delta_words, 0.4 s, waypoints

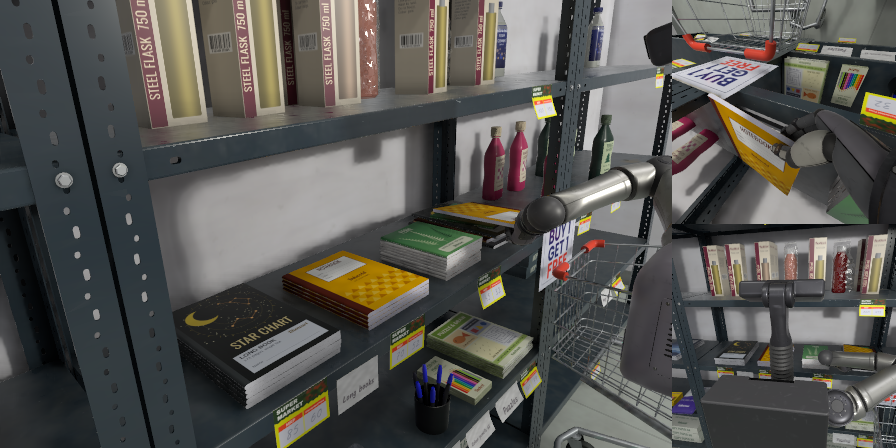R 423 381 1082, 2 -11 99, 0 99 11, 4, tips 14 40 102, 17 56 105, 3 56 104, -10 55 102. Base. Camera 459, -2 32 95, 100 5 0

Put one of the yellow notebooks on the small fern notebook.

R up 37 near 1 tipaway 0 close 4t503525483i500480493m501493498r500496499 B500500500
